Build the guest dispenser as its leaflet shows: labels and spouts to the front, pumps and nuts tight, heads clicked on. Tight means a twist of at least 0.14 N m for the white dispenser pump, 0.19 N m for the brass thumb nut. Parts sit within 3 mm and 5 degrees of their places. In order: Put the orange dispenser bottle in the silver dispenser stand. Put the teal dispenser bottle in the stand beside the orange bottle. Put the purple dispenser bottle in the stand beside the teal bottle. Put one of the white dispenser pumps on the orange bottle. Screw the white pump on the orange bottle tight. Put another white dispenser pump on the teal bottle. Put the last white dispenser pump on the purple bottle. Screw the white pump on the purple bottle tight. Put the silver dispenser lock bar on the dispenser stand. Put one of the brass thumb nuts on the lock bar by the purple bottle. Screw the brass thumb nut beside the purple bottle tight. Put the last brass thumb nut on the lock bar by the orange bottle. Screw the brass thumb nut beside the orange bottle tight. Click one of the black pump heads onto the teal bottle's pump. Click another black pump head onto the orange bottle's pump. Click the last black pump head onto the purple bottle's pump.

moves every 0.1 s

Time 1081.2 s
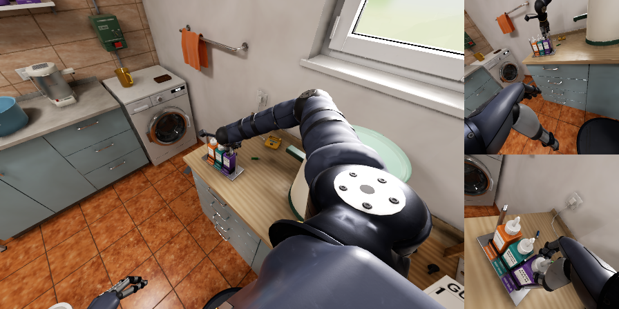C547 R497654404500600500529500596024t515528624i524568625m506566625r490540559l479540553e553562355 L434654257533594507493510401096t515512623i521394624m504394625r487393622l472396602e457626166 E456547

R500499500500510500500
R500500499500515500500
R499500500500517500500t504523492r500501498l500501498e485502502
R500500500500518500500
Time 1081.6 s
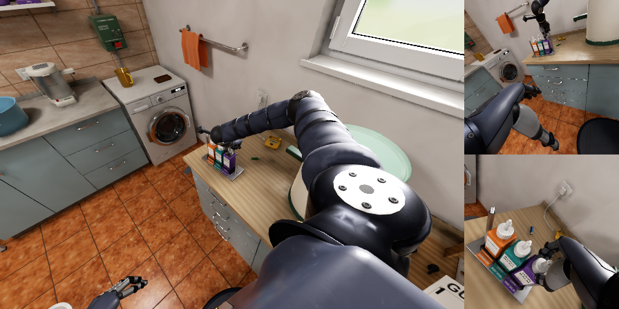C547 R497654404500600500549500587024t510528624i524566625m506567625r490542557l478541551e549563356 L434654257533594507493510401096t515512623i521394624m504394625r487393622l472396602e457626166 E456547

R500499500500518500500
R500499500500517500500t510524492i498489497r499501499
R501499500500517500500t513524492r499501500
R501499499500515500500
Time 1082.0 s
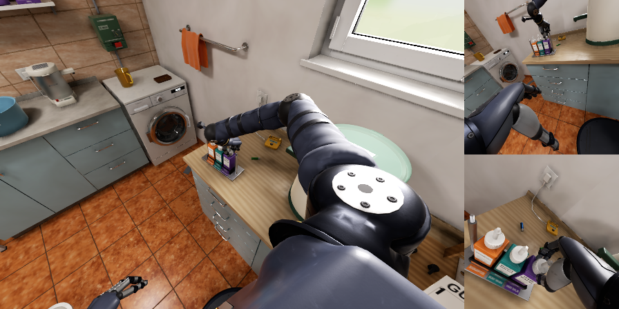C547 R497654404500600500569500572023t507528623i524565625m507567625r490543556l478542551e543565356 L434654257533594507493510401096t515512623i521394624m504394625r487393622l472396602e458626166 E456547

Rt516524492
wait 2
Rt516524492i497489497
hold
R501499501t517524492i497488496
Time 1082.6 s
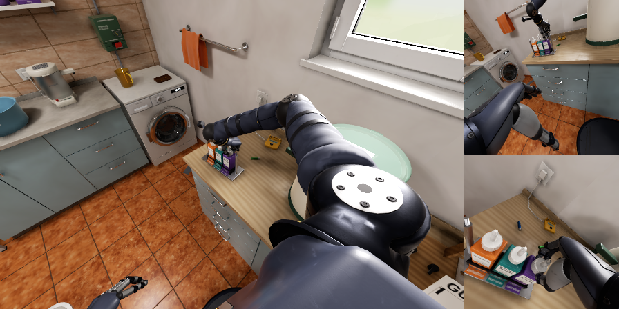C547 R497654404500600500572500570023t509528623i525566625m506565624r490543556l478542551e542566356 L434654257533594507493510401096t515512623i521394624m504394625r487393622l472396602e457626166 E456547

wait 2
Rt513520494i497490497m500493497
Rt506508499i499496499m500497499
Rt500499500i500501500m500501500
Rt500498500i500502500m500502500
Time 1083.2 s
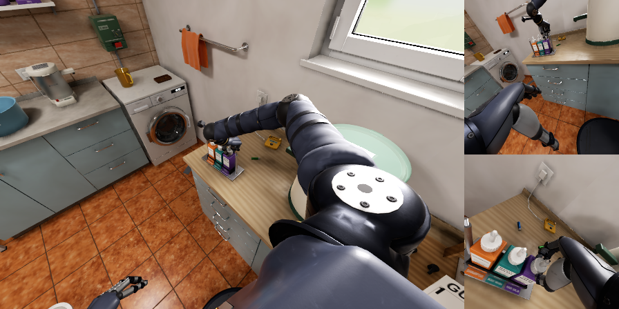C547 R497654404500600500572500570024t509526624i525567625m506565624r490543556l478542551e542566356 L434654257533594507493510401096t515512623i521394624m504394625r487393622l472396602e458626166 E456547

Rt500497500i500503500m500504500
Rt501496500i500504500m500505500
Rt503492500i500508500m500508500r500498503l500499501
Rt504494500i499506500r500498507l500498505
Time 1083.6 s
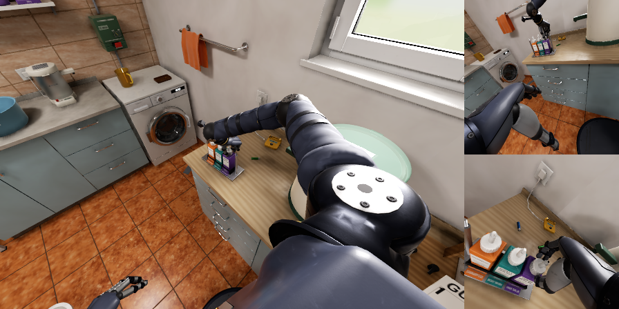C547 R497654404500600500572500569035t510521624i525572625m506571624r490542557l478541551e542566356 L434654257533594507493510401096t515512623i521394624m504394625r487393622l472396602e458626166 E456547

Rt504496500m500504501r500500505l500499504
Rm500502501r500500503l501499506
Rr500500502
Rl501499504
